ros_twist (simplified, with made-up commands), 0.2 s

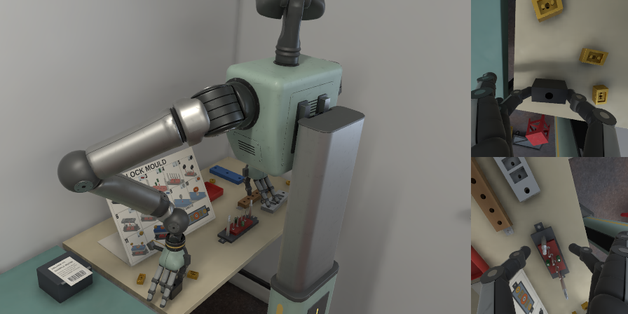R 284 -242 122, -11 -4 -99, -98 19 10, 63, tips 0 -41 145, 23 102 130, 0 40 147, -23 102 129. L 191 251 35, -1 3 -100, 23 -97 -3, 50, tips 0 34 144, 23 -88 140, 0 -33 146, -23 -85 143. Base. Camera -629 968 1018, 58 -68 -44, -73 -68 8

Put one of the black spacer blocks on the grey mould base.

right_twist: {linear: {x: 0.004, y: -0.002, z: 0.002}, angular: {x: -0.01, y: -0.03, z: 0.00}}
right_gripper: {position: 0.067}
right_thumb: {thumb_x: 0.000, thumb_y: 0.000, thumb_z: 0.000}
right_index: {index_x: 0.000, index_y: 0.000, index_z: 0.000}
right_middle: {middle_x: 0.000, middle_y: 0.000, middle_z: 0.000}
right_ring: {ring_x: 0.000, ring_y: 0.000, ring_z: 0.000}
left_twist: {linear: {x: 0.001, y: 0.002, z: -0.001}, angular: {x: 0.00, y: 0.00, z: 0.00}}
left_gripper: {position: 0.035}
left_thumb: {thumb_x: 0.000, thumb_y: 0.005, thumb_z: 0.000}
left_index: {index_x: 0.000, index_y: 0.013, index_z: 0.008}
left_middle: {middle_x: 0.000, middle_y: -0.005, middle_z: 0.000}
left_ring: {ring_x: 0.000, ring_y: 0.000, ring_z: 0.000}
cmd_vel: {linear: {x: 0.000, y: 0.000}, angular: {z: 0.00}}
